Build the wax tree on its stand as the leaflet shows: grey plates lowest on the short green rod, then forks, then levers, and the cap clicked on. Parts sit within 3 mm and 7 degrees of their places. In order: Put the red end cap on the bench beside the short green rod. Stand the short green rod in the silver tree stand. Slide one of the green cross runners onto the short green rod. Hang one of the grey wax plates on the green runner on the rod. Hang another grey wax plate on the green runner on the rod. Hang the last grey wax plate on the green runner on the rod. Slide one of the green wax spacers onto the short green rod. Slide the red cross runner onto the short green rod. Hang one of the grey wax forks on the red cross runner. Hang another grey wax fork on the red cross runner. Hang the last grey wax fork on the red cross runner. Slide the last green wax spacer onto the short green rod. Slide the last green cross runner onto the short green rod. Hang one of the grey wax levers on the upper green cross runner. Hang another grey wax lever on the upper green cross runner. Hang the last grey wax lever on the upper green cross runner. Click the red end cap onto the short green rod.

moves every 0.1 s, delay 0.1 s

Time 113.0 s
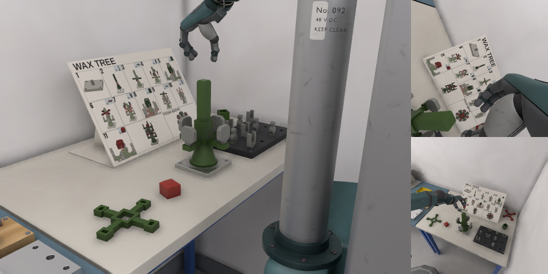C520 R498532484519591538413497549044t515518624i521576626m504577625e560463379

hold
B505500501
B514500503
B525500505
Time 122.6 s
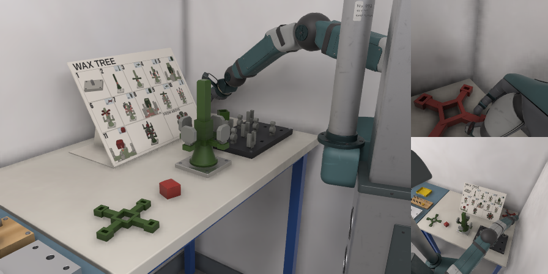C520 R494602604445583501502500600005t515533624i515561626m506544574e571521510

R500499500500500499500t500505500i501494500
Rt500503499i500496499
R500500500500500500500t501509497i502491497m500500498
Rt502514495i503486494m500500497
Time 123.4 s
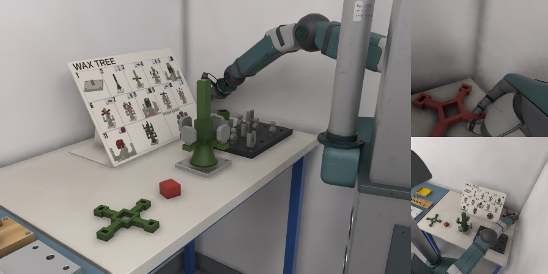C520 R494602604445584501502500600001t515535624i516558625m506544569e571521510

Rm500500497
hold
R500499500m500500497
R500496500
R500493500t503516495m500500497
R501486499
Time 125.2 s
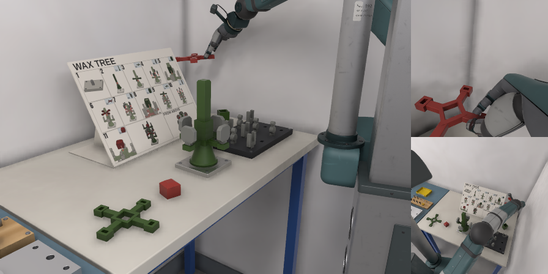C520 R505541590445583502502499600002t515535624i516559626m507545562e587475487

R541475443
R541490443499501499500
R541497444
R538500447
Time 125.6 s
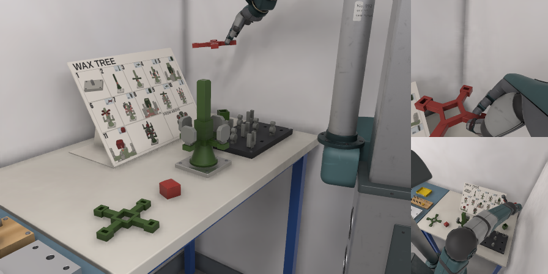C520 R523532567445583503504499600002t515535624i516559626m507545562e603460465

R533501453
R524502465
R515501478
R507501490
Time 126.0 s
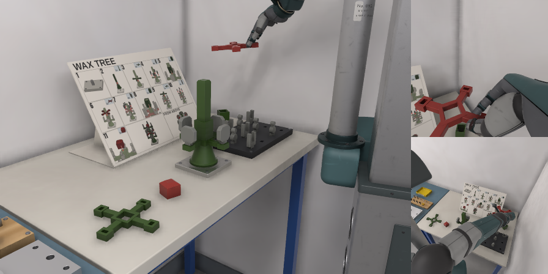C520 R536532550445583503504499600002t515535624i516559626m507545562e612456452

R502501496499500500500
hold
R499500500499500500500
hold
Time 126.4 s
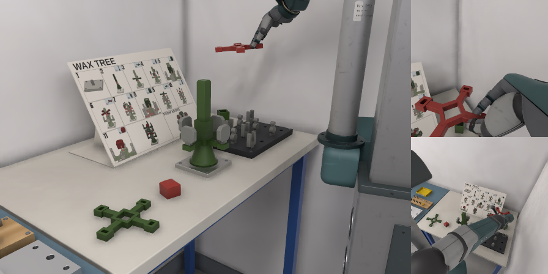C520 R537532549445584503504500600002t515535624i516559626m507545562e612456451

hold
hold
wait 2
R500499499
hold
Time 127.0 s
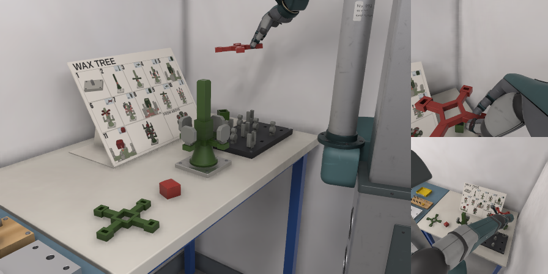C520 R537532549445584502504500600002t515535624i516559626m507545562e612456451

hold
hold
B499500500
R500500500 B491500500
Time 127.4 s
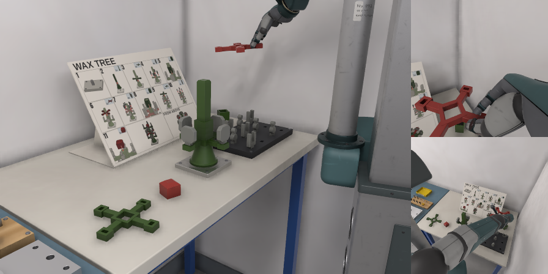C520 R536532549445584502504500600002t515535624i516559626m507545562e612456451

B476500500
B460500500
B449500500
B446500500
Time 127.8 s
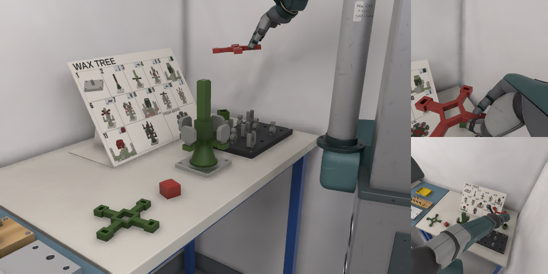C520 R532532538445584502504500600002t515535624i516559626m507545562e607456437

B450500500
B460500500
B474500500
B490500502
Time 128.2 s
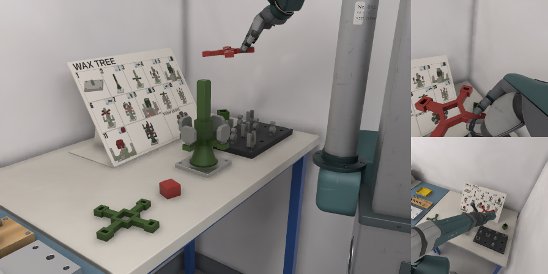C520 R526532521445584502504500600002t515535624i516559626m507545562e602456424

B499500512
B501500529
R498500499 B500500546
R498499497 B500500559
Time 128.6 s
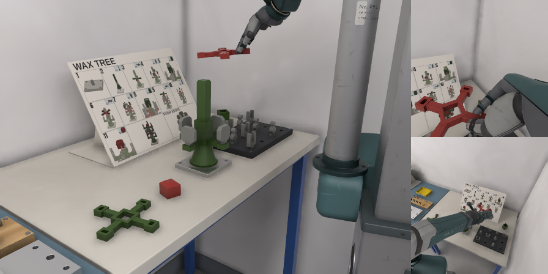C520 R519532515445584499499500600002t515535624i516559626m507545562e600456421

B500500567
R500500500 B500500572
B500500571
B500500565
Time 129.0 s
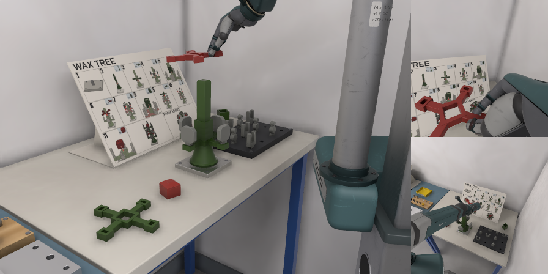C520 R498532496446584488479500598002t515535624i516559626m507545562e595456420

B500500554
B500500540
B500500523
R501499501
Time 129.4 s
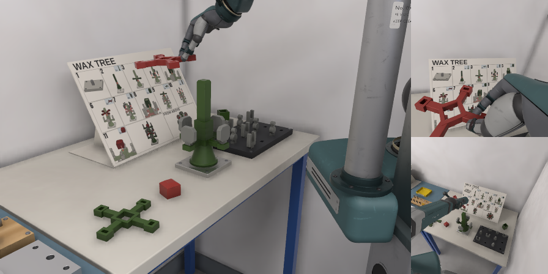C520 R486532481448584481466500594002t515535624i516559626m507545562e593456419

hold
hold
hold
R507500502500502501500 B500500500
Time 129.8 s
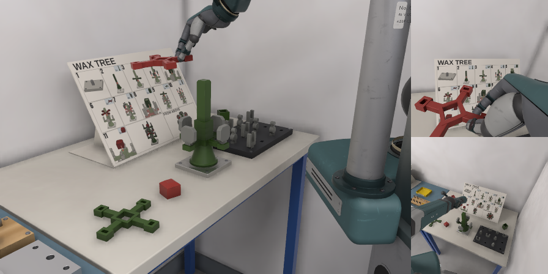C520 R485532480449584481465500594002t515535624i516559626m507545562e593456419

R517500506499505502500
R533499510499509504500
R545500512498512506500
R549500511498513506500
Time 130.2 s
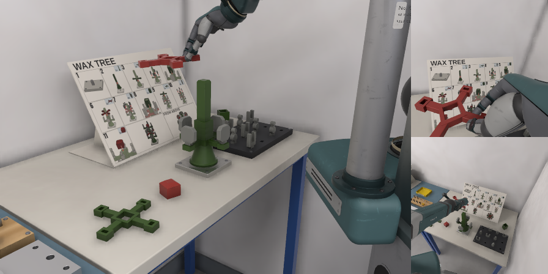C520 R494532483444581485474500596002t515535624i516559626m507545562e600455414

R545501510499512505500
R532503507499509504500
R519506504499506502500
R508509503
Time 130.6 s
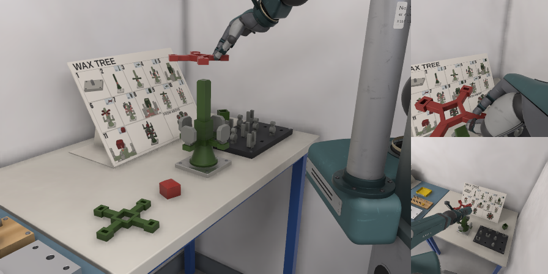C520 R509532486436576492489501599002t515535624i516559626m507545562e607455408

R503511502
R501512501
R501511500
R500508500
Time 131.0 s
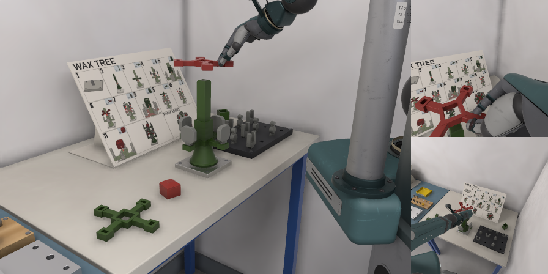C520 R510537487436577493490501599002t515535624i516559626m507545562e605455410

R500505500
hold
hold
hold
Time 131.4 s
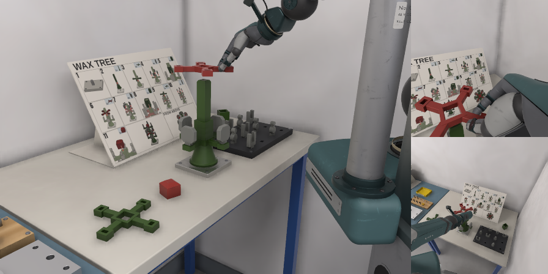C520 R510539487436577493490501599002t515535624i516559626m507545562e604455410

R500505500501499499500
R500510500502498499500
R500510500502498499500
R500507500
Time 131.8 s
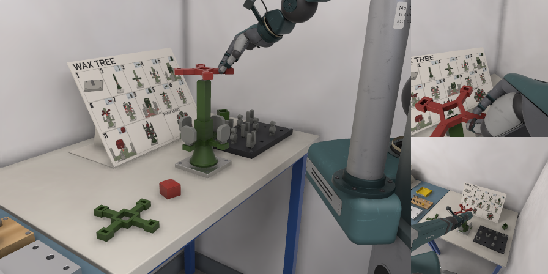C520 R510542487437577493488499599002t515535624i516559626m507545562e603455412

R500506500
R500507500
R500507500
R500507500
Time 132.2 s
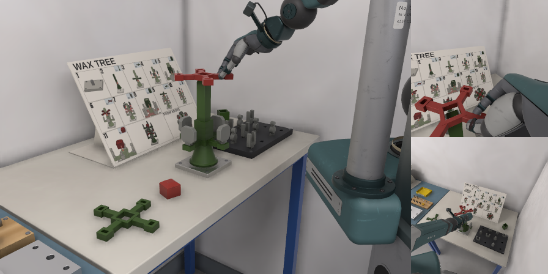C520 R510544487437578493488499599002t515535624i516559626m507545562e601455413

R501506500
R500505500
hold
hold
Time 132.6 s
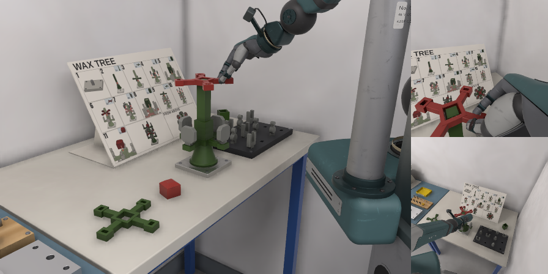C520 R510547487437578493488499599002t515535624i516559626m507545562e600455414

hold
R501505500t501513496i502487496
R500511500t501511496i502489496
R500516500499501501500t501509497i501490497
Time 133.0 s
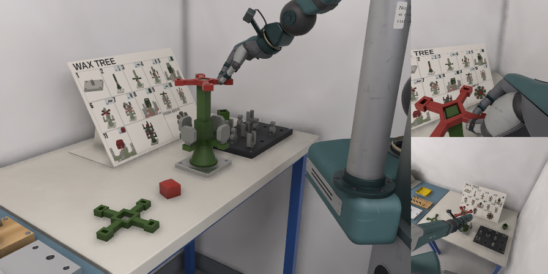C520 R510548487437578493488499599002t515535624i516559626m507545562e599455415

R500518500t501508497i501491497
R500519500t501507498i501492498
R500520500i501493498m500499501
R500520500
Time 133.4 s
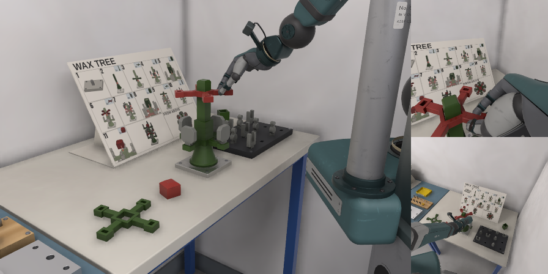C520 R510556487437577493489500599003t515535624i516559626m507545562e594456420

R500519500t501506498m500499502
R500519500
R500519500i501494498
R500517500m500500501
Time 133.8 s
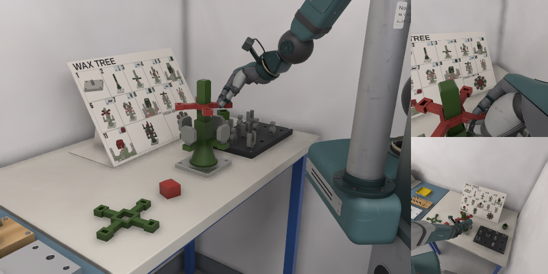C520 R510563487437577493489500599002t515534624i516559626m507544564e590457424

R500514499
R500510499m500500501
R500506500
hold
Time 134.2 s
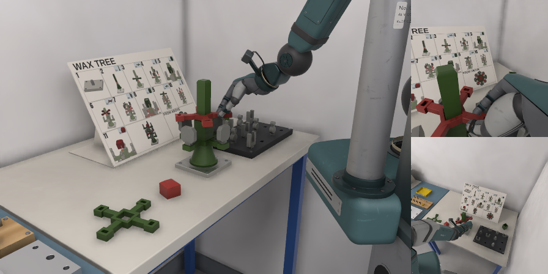C520 R510569487437577493489500599002t515534624i516559626m507544565e586458428

R500501500
R500500500
hold
Rt501504499i501495499
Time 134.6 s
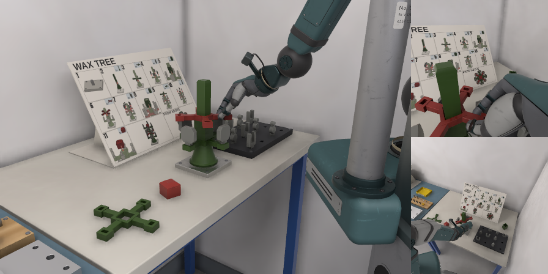C520 R510570487437577493489500599002t515534624i516559626m507544565e585458429

Rt500501500i500498500
Rt500499500i500501500
Rt500497500i500503500
Rt500495500i499505500
Rt500493500i499508499m500500502
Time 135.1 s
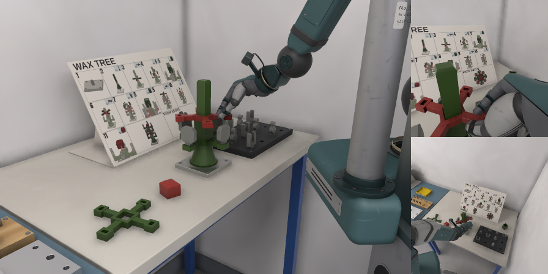C520 R510570487437577493489500599006t515532624i516561626m507544565e585458429

Rt500495500i499505499
Rt500498500m500498505
hold
R500497500m500499504
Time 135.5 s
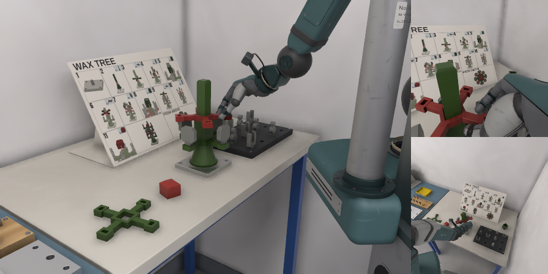C520 R510570487437577493489500599013t515527624i515567625m507543569e585458429

R500493500
R501486500m499500502
R501480503500499499500m499501503
R500481512503497494500t501505499i501497499m500501501
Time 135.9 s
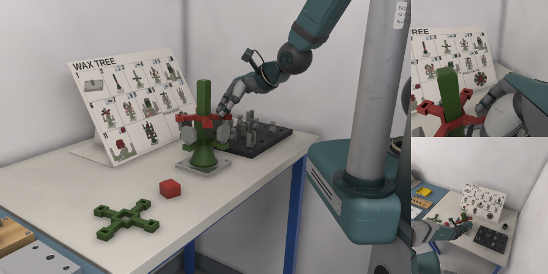C520 R510566487437577493489500599013t515527624i515567625m506542572e589457425

R500487524505494489500t500502500i500498500m500501502
R500493541508490482500t500503500i500497500m500501500
R503496555509487476500t500503500i500497500m500500498
R507497563510484473500t500499500i500501500m500500501
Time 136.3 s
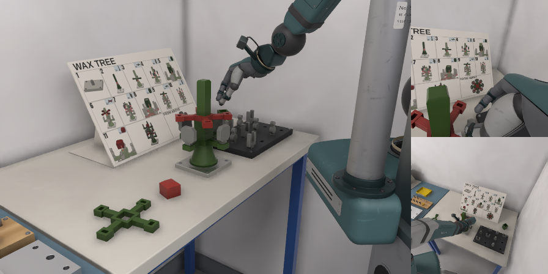C520 R510561496450586494480495598010t515529624i515566625m506543574e589457426

R512498567509481472500i500501500
R517499568508480472500
R522500569506479473500
R526503569504478474500
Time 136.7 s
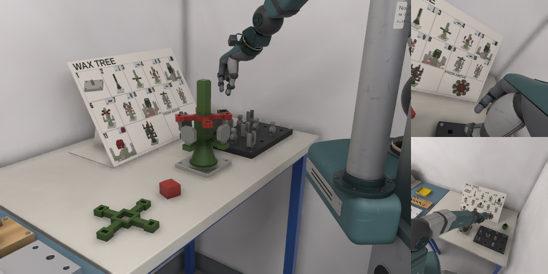C520 R516561527493600499450497587011t515529624i515566625m506543574e580464445

R530508568503477475500
R533520563502478478500
R534532556501479481500
R527544542500484486500
